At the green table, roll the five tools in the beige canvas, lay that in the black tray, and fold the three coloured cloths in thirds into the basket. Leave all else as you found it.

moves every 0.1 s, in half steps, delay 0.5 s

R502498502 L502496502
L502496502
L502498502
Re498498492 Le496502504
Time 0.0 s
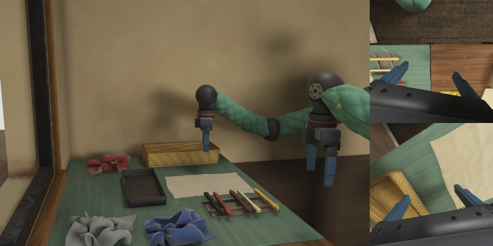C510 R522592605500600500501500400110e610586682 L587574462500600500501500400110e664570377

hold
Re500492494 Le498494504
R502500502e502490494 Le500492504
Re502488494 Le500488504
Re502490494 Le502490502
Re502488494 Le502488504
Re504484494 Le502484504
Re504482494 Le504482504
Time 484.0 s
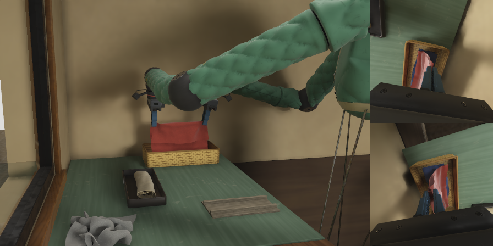C510 R522576650480597512522517404011e651548680 L465576636497599516476484596003e507523506

R499520516506500500500 L497520514504500502500
R497520514 L499518516506500502500
R497520514504500500500 L497518514
R497518512504500500500 L497518512504500502500
R499518512504500500500 L498520510504500502500
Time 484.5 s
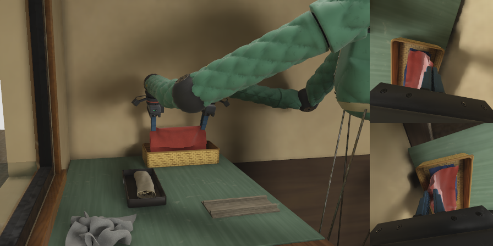C510 R520583656480596518522522405011e651548680 L464583642495598521476479595003e510525511

R498518510 L498518510
L500508506
R502502500
hold
hold
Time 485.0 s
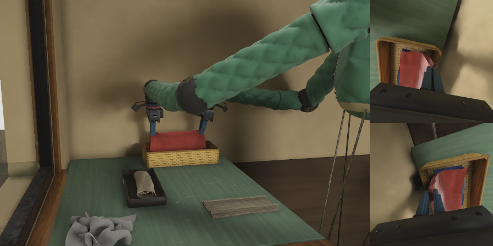C510 R519589660481596521522525406011e652549679 L463589646494597524477475594003e512527514

hold
R500496498
hold
R498494498
hold
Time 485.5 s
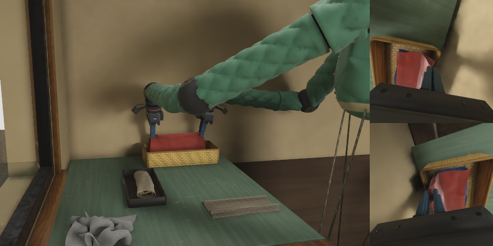C510 R519591661481596522522526406011e652549679 L463590647494597525477475594003e513527515

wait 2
R505494488498500500500 L504494490498500500500
R507490480496500500500 L505490480496500500500
R507490476494500498500 L507490474494500500500
R507494474494500498500 L509492472494500498500
R509500468492500498500 L509498470494500498500
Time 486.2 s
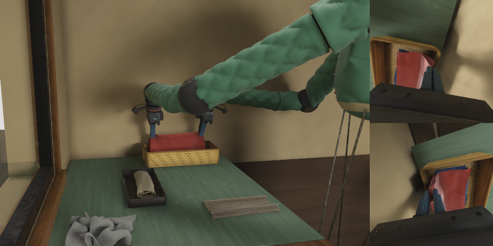C510 R518590661481596522522526406011e652549679 L463590647494597525477475594003e513527515

R510504463492500496500 L508504464492500498500
R510508463492500494500 L510510463490500496500
R508512464492500494500 L510512463490500496500
R507514468492500496500 L509514470492500498500
R507516472494500496500 L507516474492500498500
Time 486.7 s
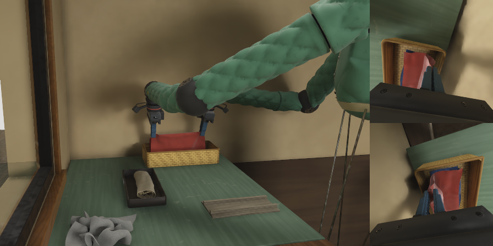C510 R520590655482597516522520405011e652550678 L464590641495598520476479595003e511528511

R507518476494500494500 L507518476492500498500
R507520478494500494500 L507518478494500498500
R505520480494500496500 L505520482494500498500
R505520482496500496500 L503520484494500498500
R503522486496500496500 L503520488
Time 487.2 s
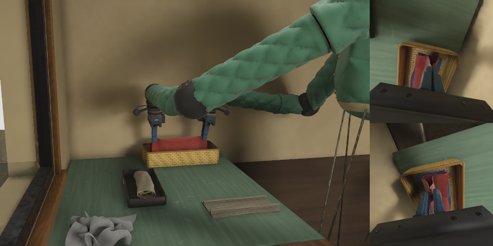C510 R522594647486599509523512403011e651554675 L466594634497599512476488596003e511529507

R503522488 L503522488496500498500
R504522490498500498500 L503524488
R504522492498500498500 L504522490498500500500
R502524492498500498500 L502524492498500500500
R502524494498500498500 L502522494498500500500
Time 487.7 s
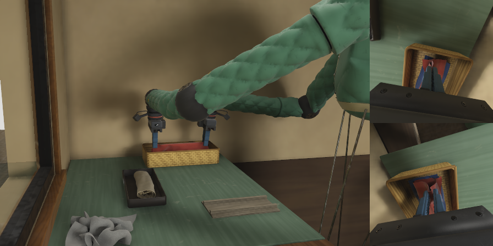C510 R523600643490599504523507403011e651556673 L467600629498600507476493597003e512531507

R502514496 L502514496
hold
hold
hold
hold
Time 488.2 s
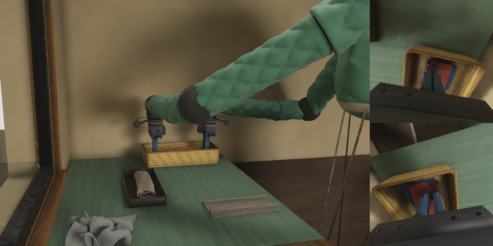C510 R524607641492600502523504403011e651558670 L467607628499600504476496597003e514533508

R502496498500500500503 L502496498500500500509
R502498498
hold
R500498498
R500496498500500500511 L502496498500500500510
hold
R502496498500500500505 L502496498500500500504
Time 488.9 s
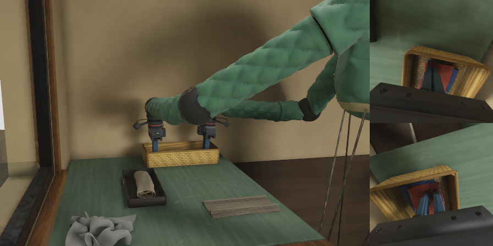C510 R524608641492600502523504403014e651559670 L467608628499600504476496597003e514534508

hold
hold
R500490496 L502488496
R500480496 L502478496
R500468496502498500500 L502468496
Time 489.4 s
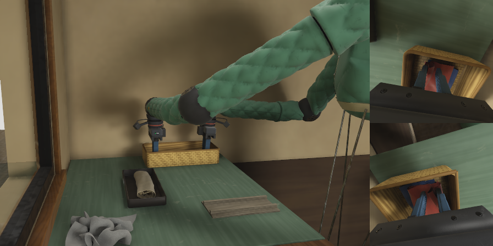C510 R524608641492600502523504403030e651559670 L467608628499600504476496597026e514533508

R502460496500498500503 L502462494498500500504
R502456496 L502458494
R502456496498500502504 L502456492498500498507e491478512
R502456494498500504500 L502456492498500498500
R502452492496500504500 L502450492498500498503
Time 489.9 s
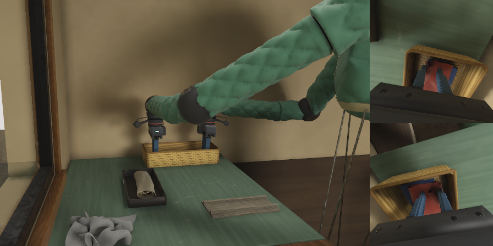C510 R524605641492600502524504403030e650558671 L468604628499600504476496597026e513533507

R504448492494500506500 L506448490496500498500
R504448492494500506500 L503448488
R504466494496500504500 L504464492498500500500
R500484494498500502503
hold
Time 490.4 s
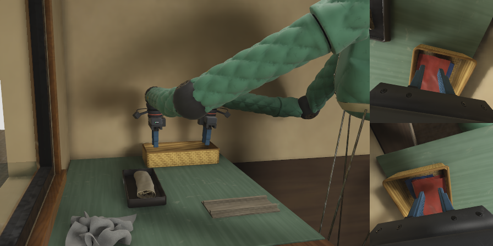C510 R524594640490599500524502403034e650556673 L468594626500600502476498597036e509528505

R500498498 L500498498
hold
hold
hold
hold
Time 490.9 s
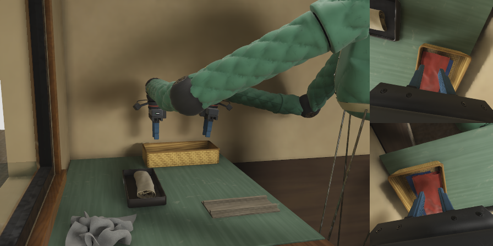C510 R524587639487599497524500403037e651555674 L468587625500600500476500597036e508526504

R499504514500500498496 L497504512500500500497
R495514528502500496500 L493514528
R494520536502500496500 L494520538
R495520532500500496497 L496522534
R495522528500500496500 L495520528
R497522522502500496500 L495522522502500502495
R497524516502500496500 L497524518
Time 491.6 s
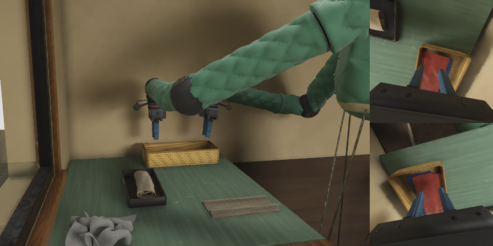C510 R524588641488599497524500403033e651554675 L468588627500600500476500597036e509525508

R497528516502500496500 L497528516
R497530514 L499530516
R499532514502500498500 L499532514
R498536510502500498500 L501536512
R500536506502500498500 L500534508
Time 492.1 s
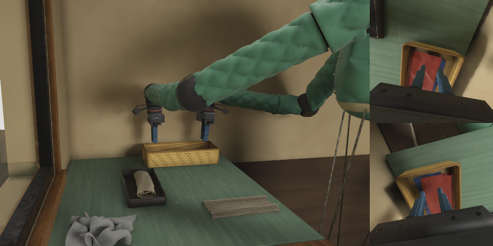C510 R522595649492600497524500403030e650554675 L466595636500600500476500597029e513525518

R500522502 L500522502
hold
hold
hold
hold
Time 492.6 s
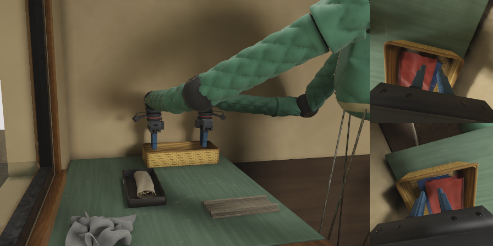C510 R521604653494600498524500403030e650555674 L465604640500600500476500597029e518527526

hold
R502498500
hold
hold
hold
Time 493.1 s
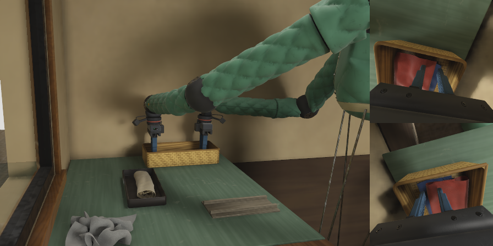C510 R521606653495600499524500403030e650555673 L465606640500600500476500597029e519527527

R502506496 L502506498
R502516498 L502516498
R502520498500500498500 L504520498500498498500
R502518498 L502518496
R502514498 L502512496
R502510498 L504508496
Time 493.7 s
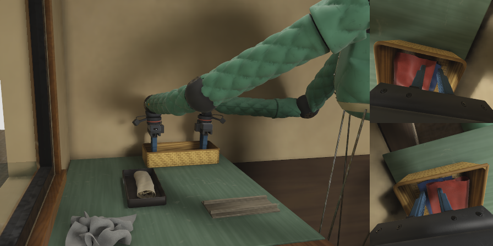C510 R521607654495600499524500403030e650555673 L465607640500600500476500597029e519527527

R500506498 L504504498
R500506496 L504506498
hold
hold
R500496498500500500496 L500498494500500500496
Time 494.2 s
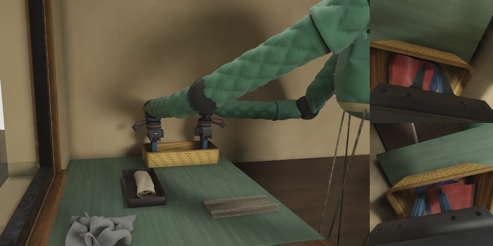C510 R522612654496600499524500403030e650557672 L465612640501600500475500597029e521528529

hold
R502496498500500500497 L502498496500500500496
L504496498500500500497
hold
hold
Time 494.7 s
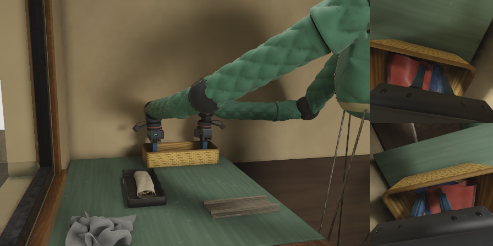C510 R521613653496600498524500403026e649557672 L465613641501600500475500597029e522528530

R500496498502500500496 L502496496500500500496
R500496500 L500496498
R500496502500500500496 L500496502502500500495
R500498506 L500494504
R498498506500500502496 L502494502500500502496
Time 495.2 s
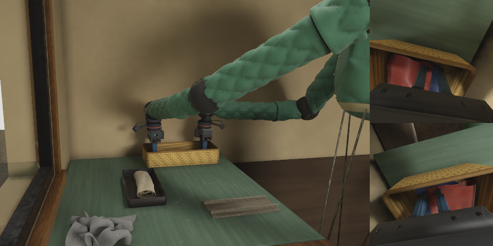C510 R522613654496600498524499403023e650557672 L465613641501600500475500597023e522528530

R498496504 L502494502
R500496504500500500497 L500496502500500500497
L500494502
R500498502500500500497 L502494502500500500497
R500498502 L502494500
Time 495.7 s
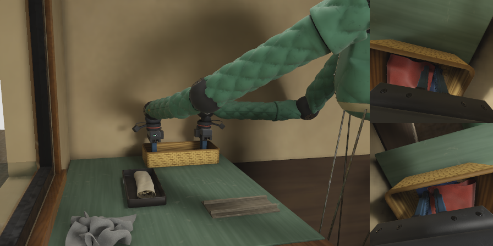C510 R521614655495600499524500403011e649557672 L465613642500600500475500597010e522528531

L502496500
R502500502
R502500500502500500497
L502494496500500500505
L502494496
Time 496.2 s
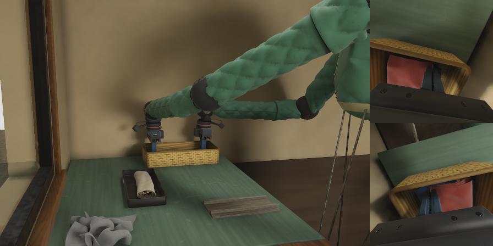C510 R521613656495600498524500403003e649556672 L464613643500600500475500597002e523527534

R502500498500500500505
hold
hold
hold
hold
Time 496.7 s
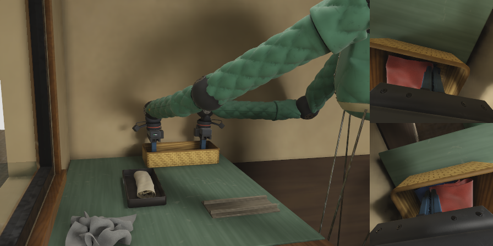C510 R521613656495600499524500403002e649556672 L464613643500600500475501597002e524526535

hold
hold
hold
L502494496
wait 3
R502494498 L504486494
R502486496 L504478492
R502476494 L502472492502502502500
R502470492 L504468492
R504464490 L505462486502500500500e490486496
R503458486500502502500 L505456480
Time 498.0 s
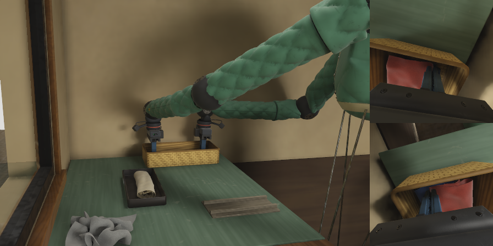C510 R521613656495600499524500403003e649556672 L464613643500600500475501597002e523526534

R505450480502502506500 L505448476504500500500
R507442474502500508500 L509444474
R507438476502500508500 L507440472504500500500
R505438478502500508500 L507438478504500500500
R503438484502500510500 L505438484504500500500
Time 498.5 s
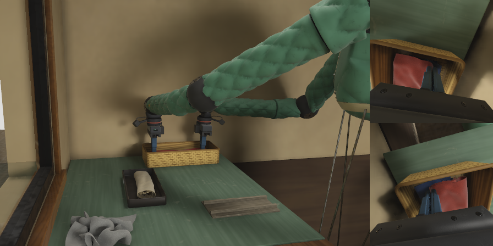C510 R521607655495600499524500403003e650555674 L465606641499600501476499597002e518526526

R503436488502500510500 L503436488504500500500
R504436492502500508500 L504436490504500500500
R502434492502500508500 L502434490504500502500
R502436492502500510500 L504436494504500502500
R502442496502500508500 L502442496504500500500
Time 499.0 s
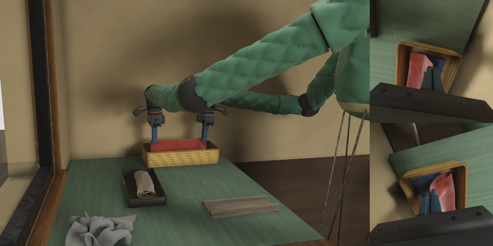C510 R522592650488599501523504403003e652553676 L466591635499600504476496597002e511525513

R502448500502500508500 L500448500506500500500
R498452506504500508500 L500452504506500502500e495478512
R497456512504500508500 L498456508506500502500
R497460514504500506500 L499458514
R497470516504500506500 L497470516504500500500
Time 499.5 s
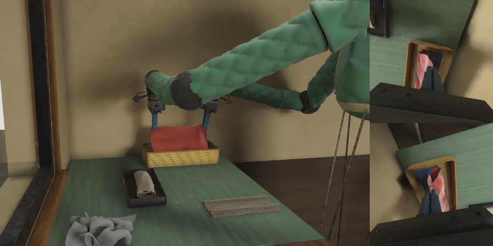C510 R523576648479598503523508403003e653549679 L466576634498600508476492597002e507522508

R497478518 L497478518504500502500
R497488520504500502500 L497488516506500502500
R495494518504502502500 L497494516
R495498518504502502500 L495498514504500502500
R497498520504500502500 L497500518504500502500
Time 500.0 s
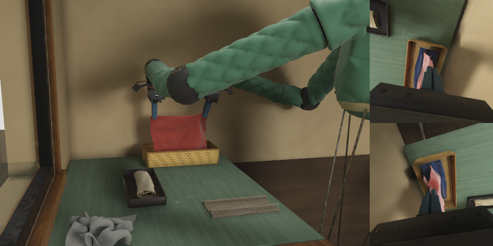C510 R522566651473596506522512403003e654546682 L466565637497599512476488596002e505517509

R497500520504500502500 L497502520504500502500
R497502520 L497502520
R497502512 L498500510
R500498502502500500500
L502496496502500500500
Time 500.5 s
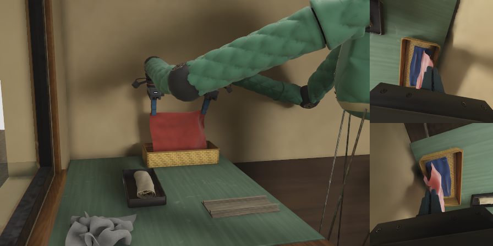C510 R520564657472596509521515404003e654544683 L464563642496599516476484596002e506516513

R502496496
hold
hold
hold
hold
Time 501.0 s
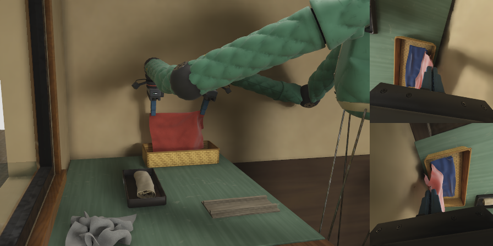C510 R520565661471595511521517404003e654543684 L464565645495598517476483596002e507516515

hold
R500498496 L500498498
R498504498498500500500 L500504500498500500500
R498512500498500498500 L500510502
R500514500496498496500 L500510502496500498500
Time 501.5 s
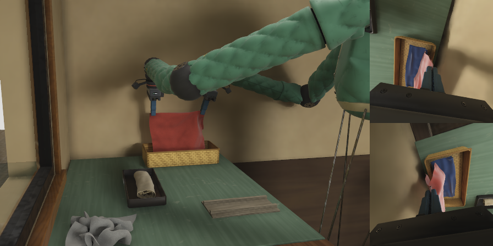C510 R520565661471595511521517404003e655543684 L464564645496598517476482595002e507516515

R500514498496498496500 L500510498496500498500
R502510494494500498500 L502508492494500498500
R503508486494500498500 L503508484492500498500
R507504476494498496500 L505504478492500498500
R507504470492498496500 L507504472492500498500
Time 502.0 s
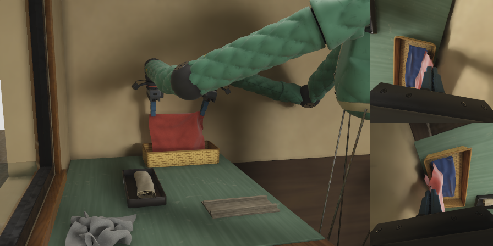C510 R519567661472596509522516404003e654544683 L463566646496599516476483596002e508516517

R509506468490500496500 L509506468490500496500
R509508468490500494500 L509508468490500496500
R509512470490498494500 L509512470490500496500
R509514470490498494500 L509516470490500498500
R509518470490498494500 L511518469488500497500
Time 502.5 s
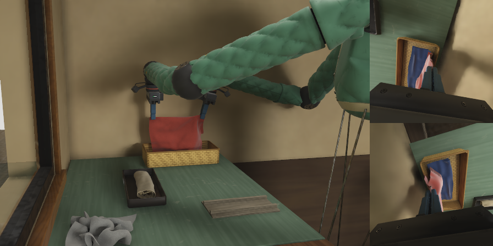C510 R520570658475597503523509403003e654546682 L464569643498600510476490597002e508516517

R507520470490498494500 L509518470488500497500
R507524470490500494500 L509522470488500497500
R507524472492500492500 L509524470490500498500
R507524472492498492500 L507524472490500498500
R507524474492498494500 L505522474490500498500
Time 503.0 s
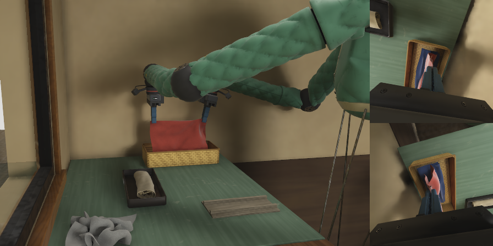C510 R522574650479598494524499403003e654549679 L466573636500600500476500597002e508518515

R507524478492500496500 L505522478492500498500
R507524480494500496500 L507522480492500498500
R507524480494500496500 L507524480492500498500
R505524482494498496500 L505524482494500498500
R505526482494498496500 L505526482494500498500
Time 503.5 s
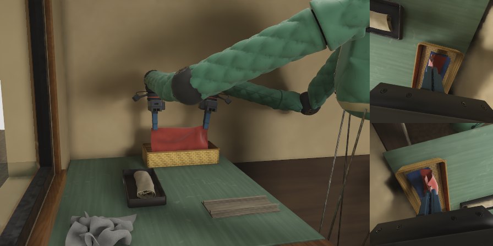C510 R523581643486598485525489404003e653553676 L467580629503599490476510597002e508520514

R503526482496500496500 L505524484494500498500
R503526484496500496500 L505524486
R503524486 L503524486496500500500
R504514492498500498500 L502514490
L502502496
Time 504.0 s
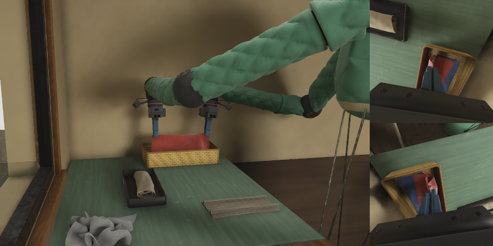C510 R525588639489597479525483405003e653556673 L469587624504599484476517596002e510522514

R502496498 L502496498
hold
hold
hold
R498478510506500502500 L498476508506500500500e501486518
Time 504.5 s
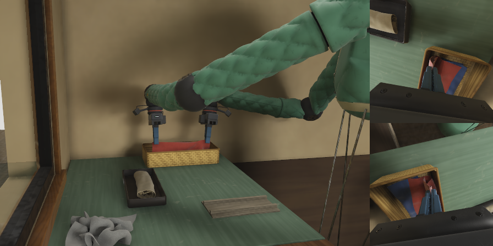C510 R525595636492597476525479405003e653558671 L469593622505598480476521595002e511524514

R495460522510500506500 L497456520512500501500e497480516
R493450528512500507500 L493446526514500503500e497478516
R495454528514500507500 L495450524514500503500
R493454528514502507500 L495452524514500503500
R493452530514502505500 L495450526514500503500
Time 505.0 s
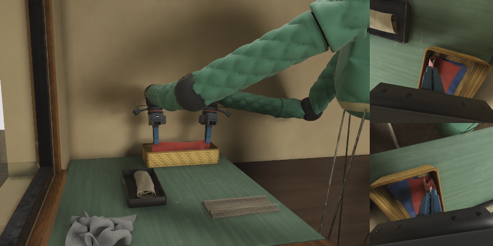C510 R525594636492597477525479405003e653558672 L469593622505598480476520595002e510524514

R493450532514502507500 L493446530516500503500
R493448530514502509500 L493446530516500503500
R491448532514502509500 L493446530516500503500
R492448534514502509500 L493446530516500503500
R494458534516502509500 L493456530516500503500
